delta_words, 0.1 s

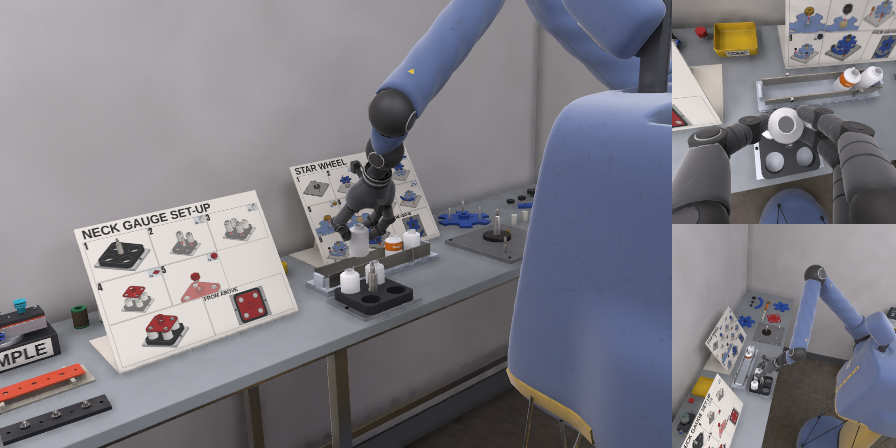R 25 456 1436, -22 80 55, 91 -4 42, 32, tips 0 -28 176, 15 24 178, -15 29 178. Base. Camera 629, -2 29 96, 100 6 0

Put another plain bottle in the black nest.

R right 16 down 8 near 48 tipaway 1 cw 1 close 14t500513496i500489497m500489497 B500500500
